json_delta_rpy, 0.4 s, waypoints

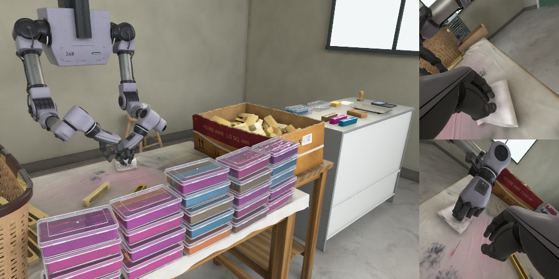R 509 -70 87, 2 8 -100, 17 98 8, 14, tips 15 32 124, 22 61 125, 5 61 125, -11 40 66, -27 37 60. L 422 27 16, 1 -3 -100, -1 100 -3, 9, tips 15 -36 124, 22 -60 125, 5 -60 125, -11 -40 66, -27 -37 60. Base. Camera 1687 -550 589, -73 61 -32, 63 77 2

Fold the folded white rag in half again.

{"right": {"position": {"x": -2.0, "y": 0.6, "z": -0.5}, "rotation": {"roll": 0.1, "pitch": 0.1, "yaw": 0.0}, "thumb": {"thumb_x": 0.0, "thumb_y": -0.7, "thumb_z": 0.4}, "index": {"index_x": -0.1, "index_y": 0.1, "index_z": 0.0}, "middle": {"middle_x": 0.0, "middle_y": 0.6, "middle_z": 0.0}, "ring": {"ring_x": 0.0, "ring_y": -0.1, "ring_z": 0.0}, "little": {"little_x": -0.2, "little_y": -0.1, "little_z": 0.0}}, "left": {"position": {"x": -49.8, "y": 9.8, "z": -3.2}, "rotation": {"roll": -0.2, "pitch": 0.4, "yaw": 4.6}, "grip": 0.19, "thumb": {"thumb_x": -0.8, "thumb_y": 7.9, "thumb_z": 1.9}, "index": {"index_x": 0.1, "index_y": -1.4, "index_z": 0.5}, "middle": {"middle_x": 0.0, "middle_y": -1.1, "middle_z": 0.5}, "ring": {"ring_x": 0.0, "ring_y": 0.0, "ring_z": 0.4}, "little": {"little_x": 0.0, "little_y": 0.0, "little_z": 0.1}}, "base": {"forward": -0.1, "left": 0.0, "turn_left": 0.0}}
